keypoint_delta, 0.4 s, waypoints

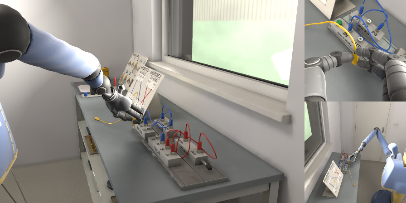R -86 417 1219, 43 72 55, 86 -14 -49, 4, tips 0 -15 159, 15 9 161, -15 14 161. Base. Camera 538, 0 27 96, 100 1 0

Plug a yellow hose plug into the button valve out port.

R512537509550415537538423535t500519487i500483489m500482490 B500500500
